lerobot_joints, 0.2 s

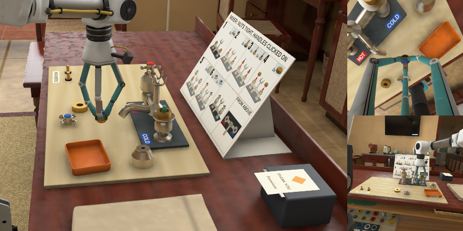R joints 52 58 -67 90 -110 79 16, 498 -318 75, 1 0 -100, -97 -23 -1, 13, tips 0 -13 199, 12 7 199, -10 7 199. Torso joints 434. Base. Camera 297 -1375 626, 31 83 -45, 94 -33 6
{"j1.pos": 51.7, "j2.pos": 58.3, "j3.pos": -66.6, "j4.pos": 89.9, "j5.pos": -110.2, "j6.pos": 79.3, "j7.pos": 16.4, "grip.pos": 7, "thumb_x.pos": 0.0, "thumb_y.pos": -12.6, "thumb_z.pos": 198.8, "index_x.pos": 11.6, "index_y.pos": 6.5, "index_z.pos": 198.6, "middle_x.pos": -10.3, "middle_y.pos": 7.2, "middle_z.pos": 198.6, "t1.pos": 434.3, "forward.pos": 0.0, "left.pos": 0.0, "turn_left.pos": 0.0}

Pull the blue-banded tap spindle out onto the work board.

{"j1.pos": 48.4, "j2.pos": 57.8, "j3.pos": -67.5, "j4.pos": 90.6, "j5.pos": -111.8, "j6.pos": 76.6, "j7.pos": 20.6, "grip.pos": 0, "thumb_x.pos": 0.0, "thumb_y.pos": -6.0, "thumb_z.pos": 196.7, "index_x.pos": 3.7, "index_y.pos": 0.7, "index_z.pos": 195.6, "middle_x.pos": -4.1, "middle_y.pos": 2.8, "middle_z.pos": 196.0, "t1.pos": 434.3, "forward.pos": -0.2, "left.pos": 0.0, "turn_left.pos": 0.0}
